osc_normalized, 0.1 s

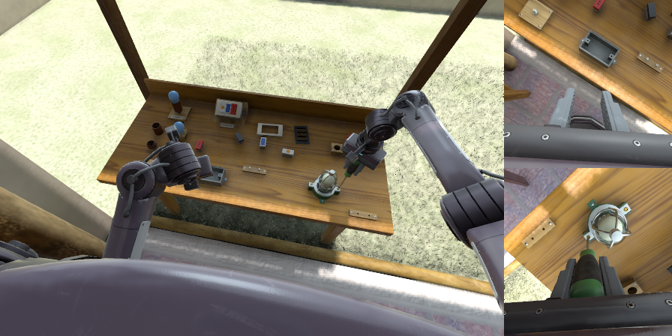R 599 -229 179, 0 0 -100, 54 84 0, 29. L 419 242 274, 37 20 -91, 48 -88 0, 34. Base. Head 11 57. Camera 124 13 840, 53 11 -84, 20 -98 0

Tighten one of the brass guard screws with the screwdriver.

[-0.001, -0.002, -0.002, -0.006, -0.005, 0.332, 1.00, 0.000, 0.000, 0.000, 0.000, 0.000, 0.000, 0.38, 0.000, 0.000, 0.000, 0.000, 0.000]
